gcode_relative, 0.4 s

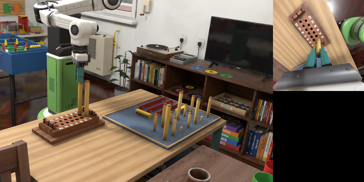R 574 -392 227, 0 0 -100, -92 38 0, 18. Base. Camera 1621 -1225 658, -61 72 -33, 74 66 8

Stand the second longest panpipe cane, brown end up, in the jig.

G91 G1 X0.5 Y-0.5 Z-13.0 A0.0 B0.0 C0.0 S0.0
